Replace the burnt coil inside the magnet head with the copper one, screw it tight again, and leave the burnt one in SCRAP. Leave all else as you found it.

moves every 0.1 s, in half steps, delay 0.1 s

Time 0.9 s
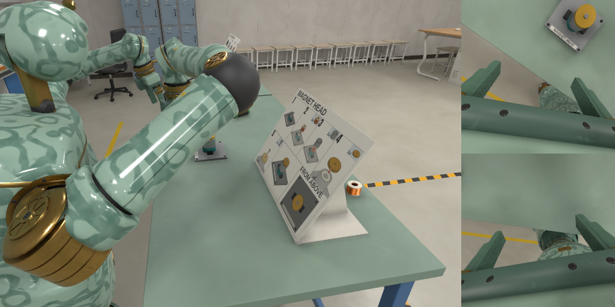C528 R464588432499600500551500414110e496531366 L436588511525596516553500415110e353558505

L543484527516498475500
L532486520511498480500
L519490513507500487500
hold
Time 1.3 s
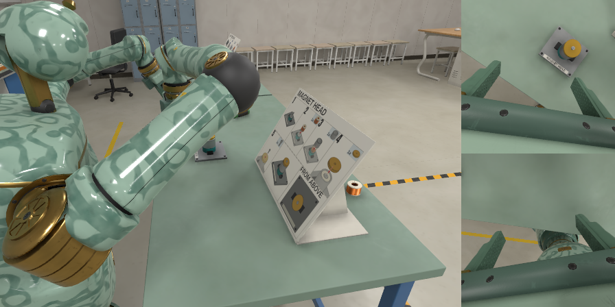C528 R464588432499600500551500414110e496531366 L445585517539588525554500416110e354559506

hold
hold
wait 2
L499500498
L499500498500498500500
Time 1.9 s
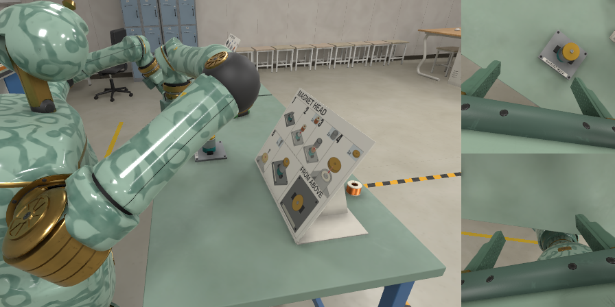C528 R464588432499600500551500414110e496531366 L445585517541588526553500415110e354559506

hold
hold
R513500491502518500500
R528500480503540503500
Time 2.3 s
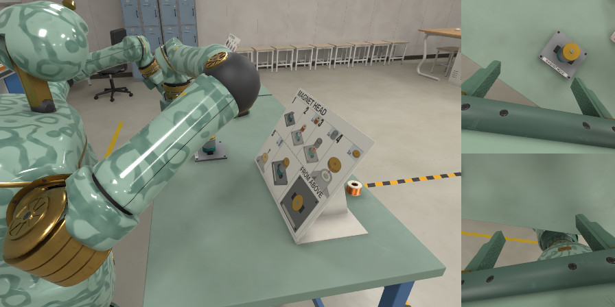C528 R464588432499600500549500413110e496531366 L445585517540588526554500416110e354559506

R545502466505562505500
R560502457507582506500
R568502451508594508500
R572502448508602510500
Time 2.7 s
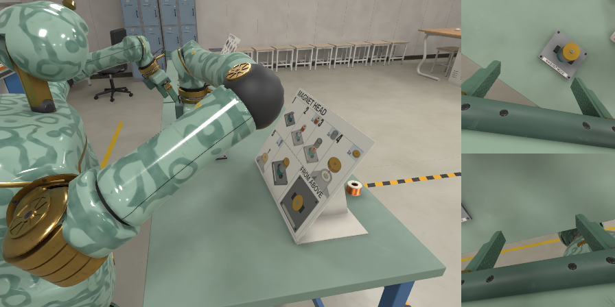C528 R475588424497600506499506400110e503534356 L445585517540588526554500416110e354559506

R577502445505606512500
R575502444505604514500
R575502446504602515500
R575502446504602519500
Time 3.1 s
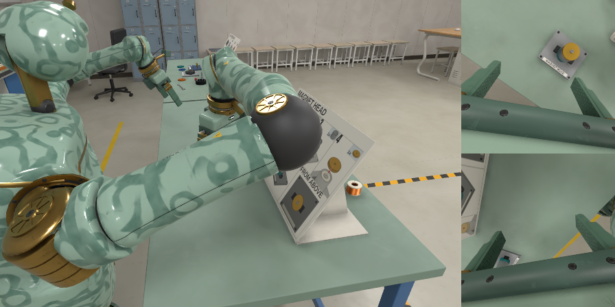C528 R492589412495599514428506431110e511539336 L445585517540588526554500416110e354559506

R577502447503604521500
R575502446503604521500
R575502446503602523500
R575502446502602525500
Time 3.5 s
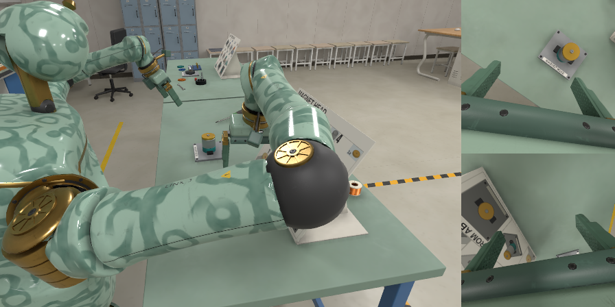C528 R509590401492597522400491503110e513546319 L445585517540588526554500416110e354559506

R575504446501602529500
R577502447501600531500
R577502447500600533500
R575502446500600535500e490518458
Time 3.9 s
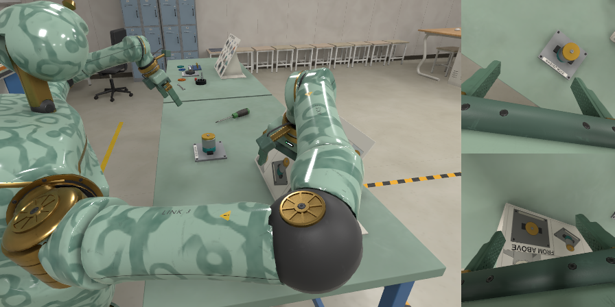C528 R526590389490595530435470570110e512552306 L445585517540588526554500416110e354559506

R573502446499598537500e490510467
R575502446499596539500
R575502446498596541500
R577504447498596543500
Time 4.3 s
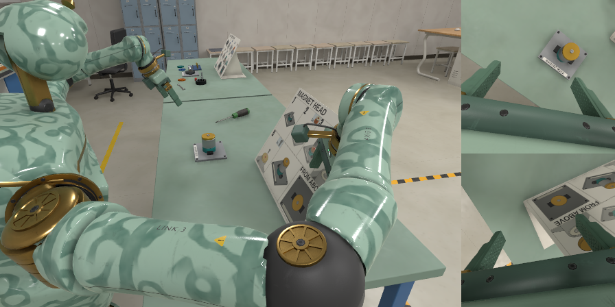C528 R543591377487591539510462592110e510555298 L445585517540588526554500416110e354558506

R575502446495594544500
R575502446495592546500
R567502453496584542500
R559502459497574538500
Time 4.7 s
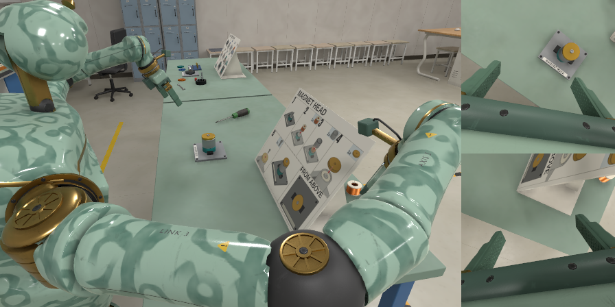C528 R560591366485588546578481560110e511558298 L445585517540588526554500416110e354559506

R544500470497554528500
R529498480498536518500
R515498491500518508500
R503500497500506502500
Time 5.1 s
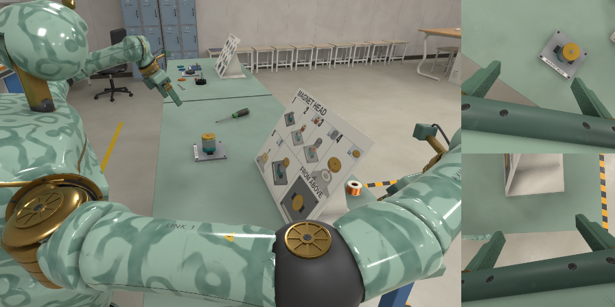C528 R569591360486585550596500528110e512558302 L445585517540588526554500416110e354559506

hold
hold
R500498500
hold
B499498500
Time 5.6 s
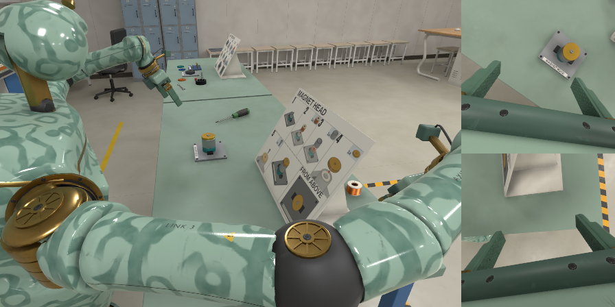C528 R569592360486585550596500527110e512558302 L445585517540588526554500416110e354559506

B496494502
B492488504
B487481505
B483475506
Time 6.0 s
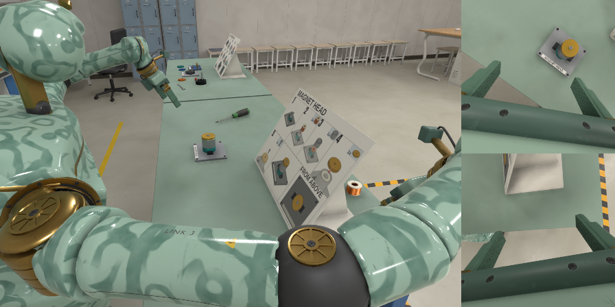C528 R569592357486586550596500528110e513558299 L444586513540588526555500416110e353559502

B480470507
B476465509
B474461510
B472459511
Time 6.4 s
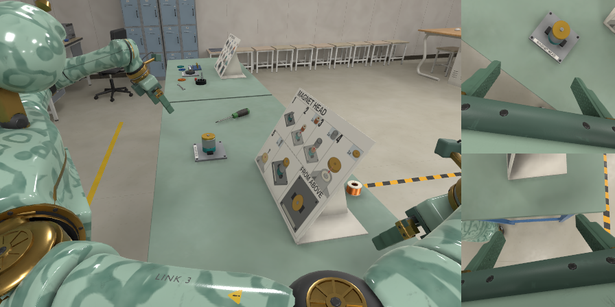C528 R568592345484585550595500530110e513558286 L439586497539588527557500418110e349559486

B471456512
B470455512
B470455511
B471457511
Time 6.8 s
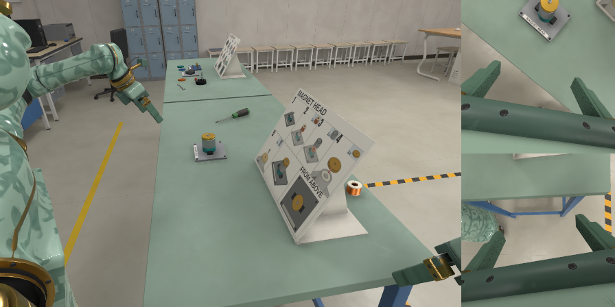C528 R568592328483585549594500533110e515558268 L434585476538588529560500420110e344559462

B473459511
B475463510
B477467509
B480471507
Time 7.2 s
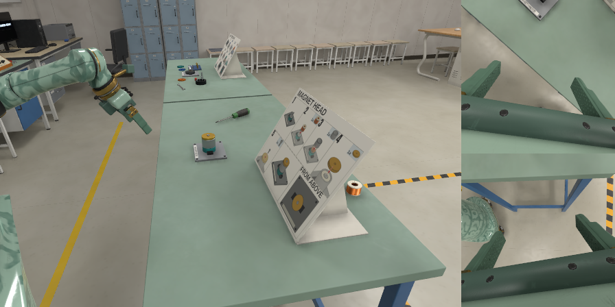C528 R568592313481585548593500536110e517558251 L429585457537588530562500422110e340559439

B485477505
B489483504
B493490503
B497495502
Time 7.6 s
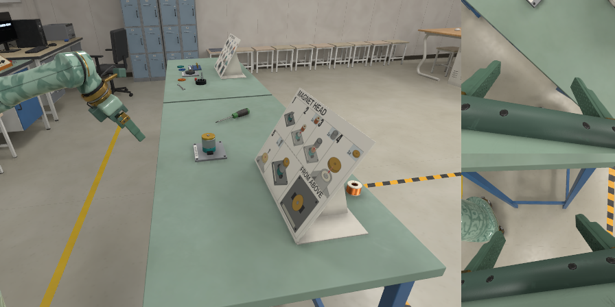C528 R568592304480585548593500538110e518558241 L427585446537588531563500423110e338559425

B501494506
B505488515
B508480525
B511471535
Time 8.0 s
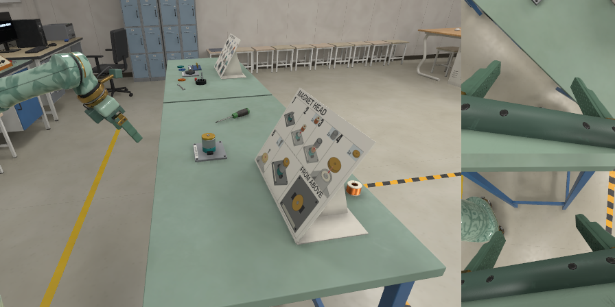C528 R570591308479585547591500541110e522558241 L425585445536588532566500425110e337559421

B514464545
B517457554
B519451560
B522445566
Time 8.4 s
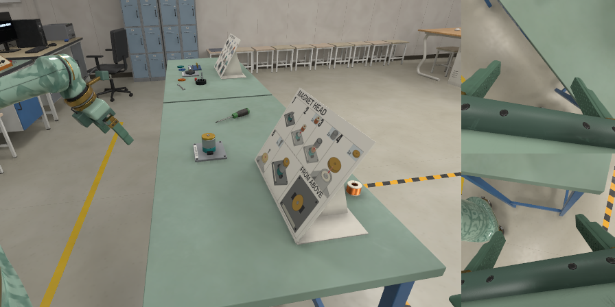C528 R581591326472585544584500554110e541558251 L418585440531588537576500435110e334559406

B524442571
B525439576
B526437578
B527435580
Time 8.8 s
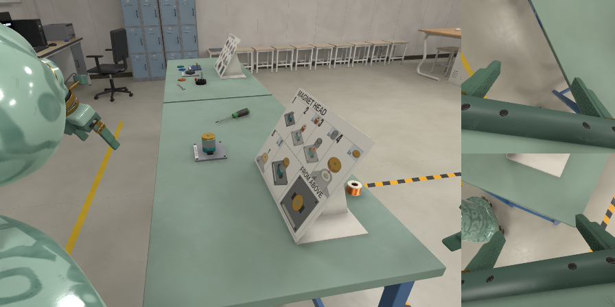C528 R593592355463585537571500571110e569558273 L409585431522588543588500453110e334559380

B527436579
B526438577
B524440573
B522444569
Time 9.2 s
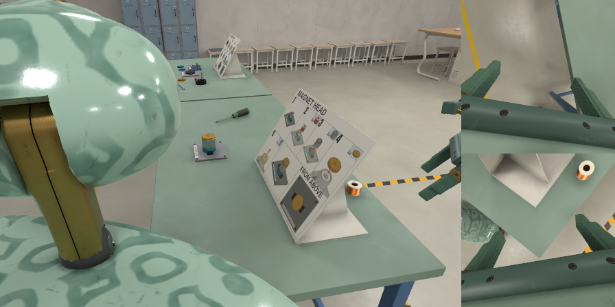C528 R599592388455585527552500585110e595558303 L401585419512588547597500475110e341559351

B521448564
B518454556
B516460549
B513467540
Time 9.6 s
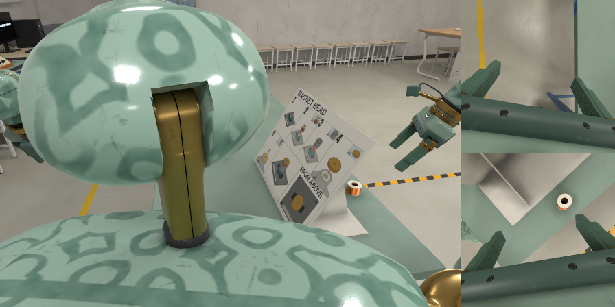C528 R597592415451585518535500594110e609558332 L398585408503588548600500494110e351559330

B509475530
B506484520
B503492510
hold
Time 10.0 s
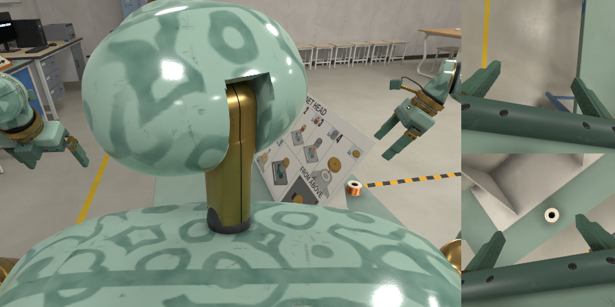C528 R595592426450585514528500596110e614558347 L397585403499588548600500502110e358559320

hold
hold
hold
R501518504500500498490
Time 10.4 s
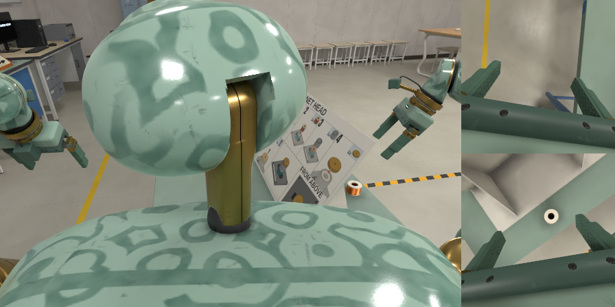C528 R595592427450585514527500596110e615558348 L397585403499588548600500502110e358559319

R500540510499500496475
R498556516497500495500
R500564518498500493485
R500568518500498492500
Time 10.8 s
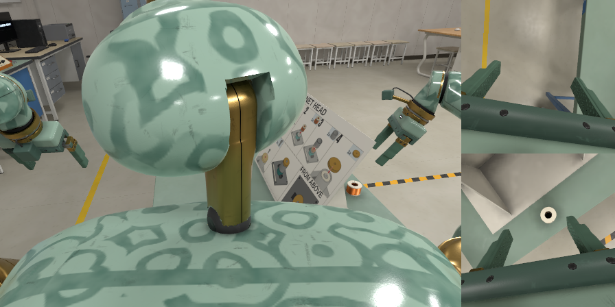C528 R595601429452587513527501596072e613561350 L396585403499588548600500502110e358559319

R502566519499500494492
R500554516499500494500
R500540510499500496500
R499520504
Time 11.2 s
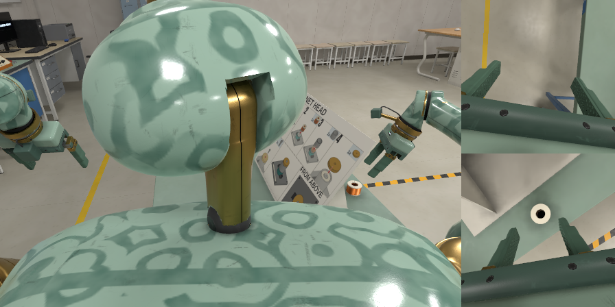C528 R595614433457589512527500596062e610566354 L397585403499588548600500502110e358559319

R501504502500500498500
hold
hold
R499498498
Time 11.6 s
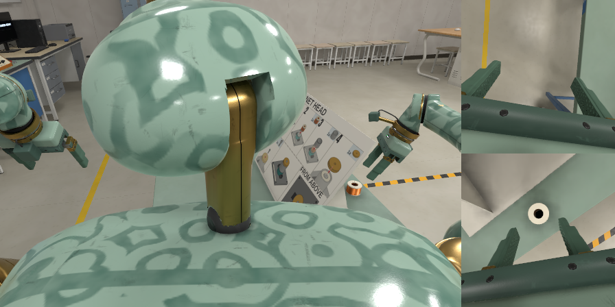C528 R595616434457590512527500596062e609567355 L396585403499588548600500502110e358559319

hold
R496510499
R491530502
R485546504
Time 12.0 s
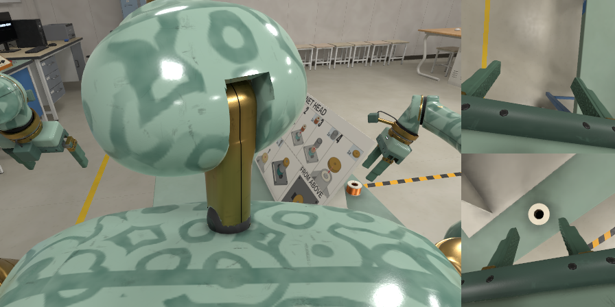C528 R594618434458590512527500596062e609568355 L396585403499588548600500502110e358559319

R478552507
R478548507
R481542504
R487528503
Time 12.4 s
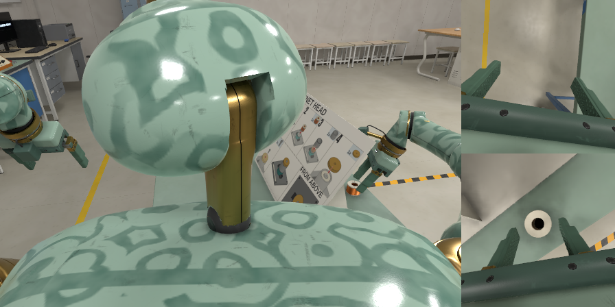C528 R590629435458590512527500596062e607573357 L396585403499588548600500502110e358559319

R493514502
R496506499
hold
hold
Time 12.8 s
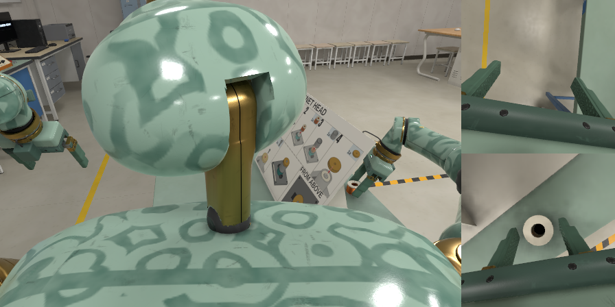C528 R588632436458590512527500596062e607575357 L396585403499588548600500502110e358559319

hold
R500498500500500500460
R500498500500500500460
R500498498500500500460
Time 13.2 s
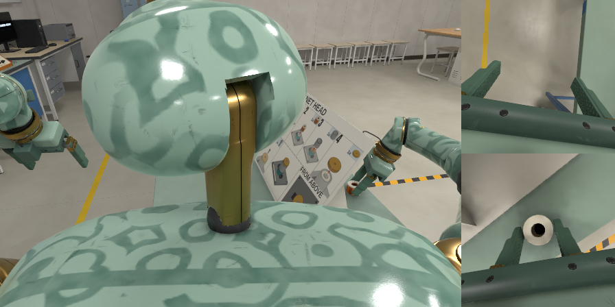C528 R588632436458590512527500596041e607575357 L396585403499588548600500502110e358559319

R500498498500500500490
R500498500500500500490
R500498500500500500490
hold
hold
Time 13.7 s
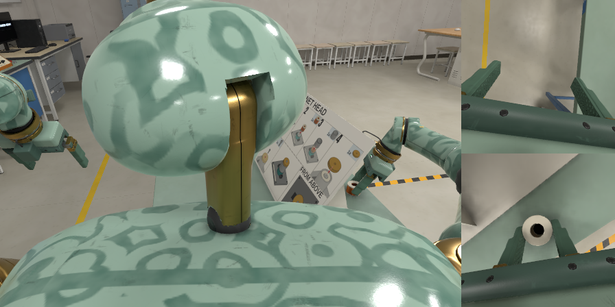C528 R588632436458590512527500596041e606575357 L396585403499588548600500502110e358559319

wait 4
R500496498
hold
hold
hold
R503476497
R508454494
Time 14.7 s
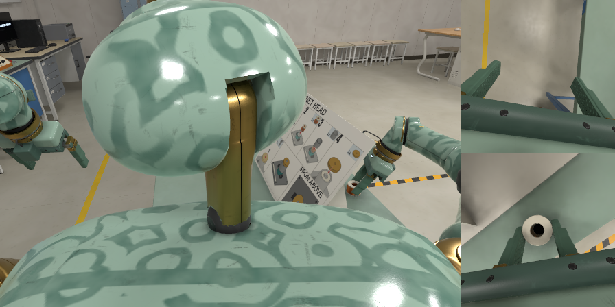C528 R588632436458590512527500596041e607575357 L396585403499588548600500502110e358559319

R522440485
R534438477
R535446476
R528462480500500502500
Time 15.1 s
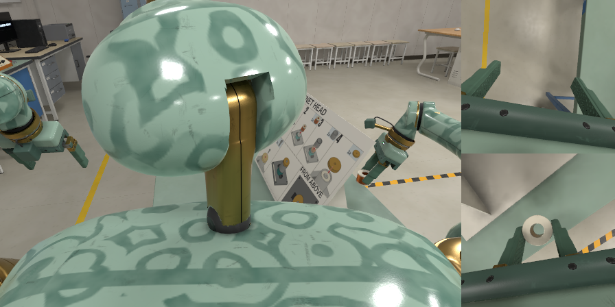C528 R594619432458590512527500596041e610570354 L397585403499588548600500502110e358559319

R513480489
R505492495
R500498498
hold
hold
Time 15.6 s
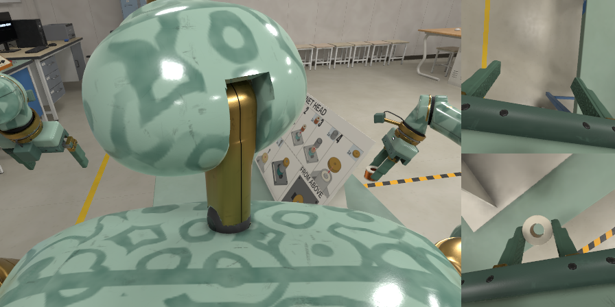C528 R597616430457590512527500596041e612567352 L396585403499588548600500502110e358559319

B498504494
B496512483
B493521471
B490529461
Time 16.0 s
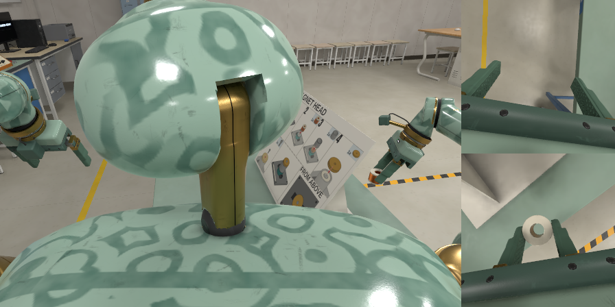C528 R599616425457589513530500595041e612567348 L398585406500588548600500499110e357559322

B488536451
B487542442
B485546437
B484548434
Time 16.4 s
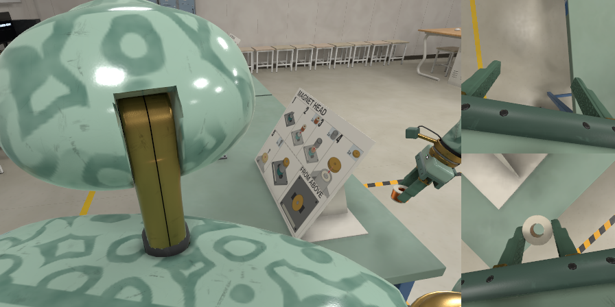C528 R604616402460590520545500589041e606567326 L403585414508588547599500483110e350559337

B485550432
B485550432
B485547435
B486542443
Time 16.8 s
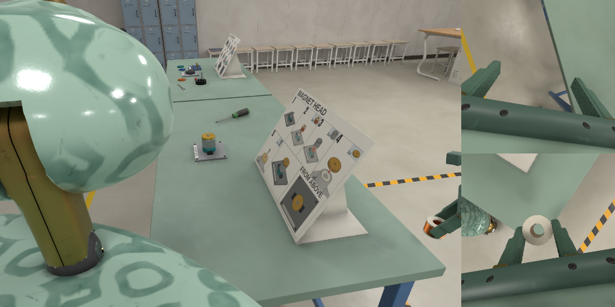C528 R606616372465590528562500578041e592567296 L411586424518588545593500463110e344558359

B488537450
B490530459
B492522470
B495513482
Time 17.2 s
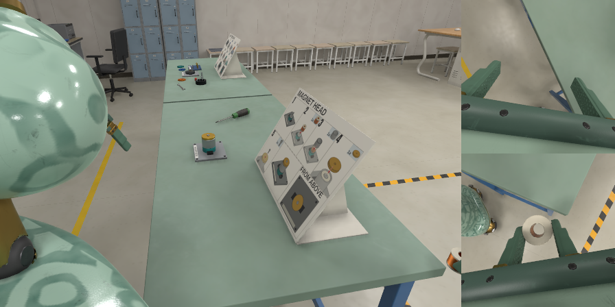C528 R604616351469590532573500569041e578567276 L418586430524588542587500450110e343558377

B499505493
B501503497
B501506496
B501511494
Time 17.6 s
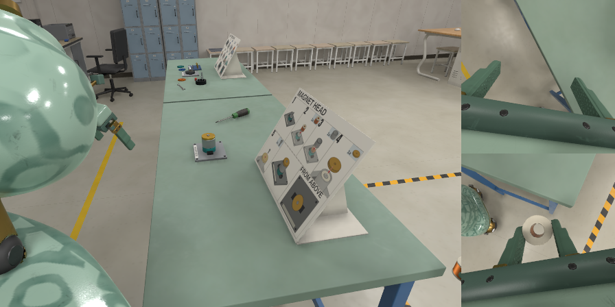C528 R604616347470589533574501567041e575567272 L420585432525588541585500448110e343559381

B502515491
B503519488
B503524486
B503528484
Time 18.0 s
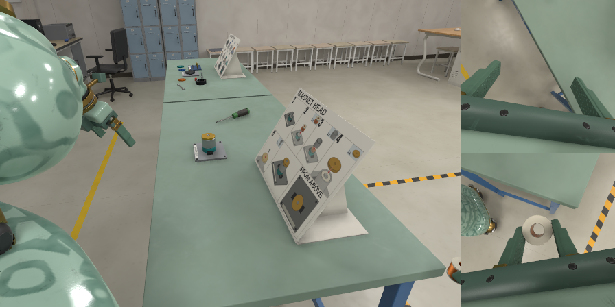C528 R600616347471590534576500564041e570567273 L420585437526588540584500446110e341559388

B504532481
B505536478
B506539476
B507543474
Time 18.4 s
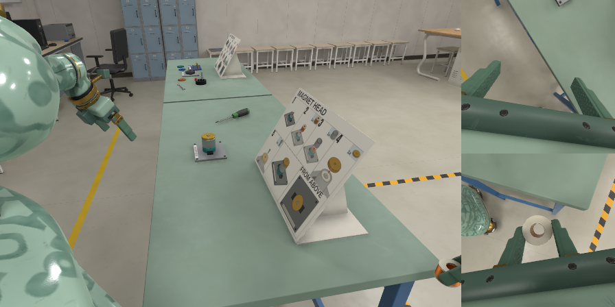C528 R593616346473590536580500560041e559567274 L419585447528588539580500441110e337559402

B507547472
B507550470
B508553468
B508556465
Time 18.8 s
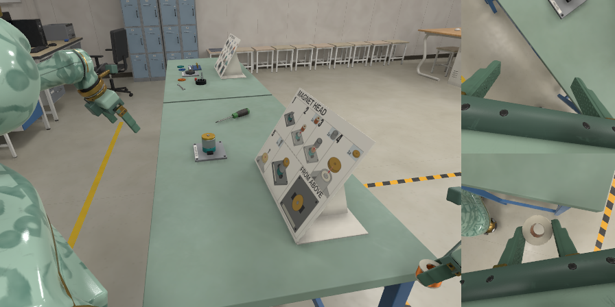C528 R584616346476590538585500552041e544567277 L419585462532588536575500434110e334559423

B509558464
B509561463
B510564461
B510566460
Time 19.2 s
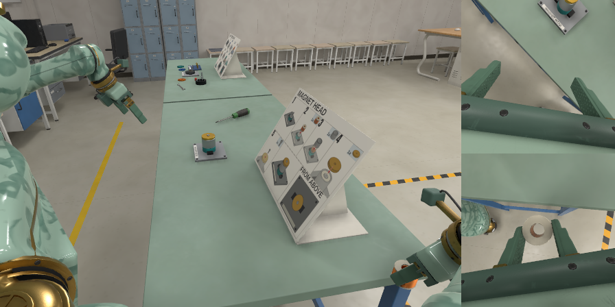C528 R572616346481589540591500542041e526567282 L421585480535588532567500426110e332558451

B511567459
B511569458
B511571457
B511571457
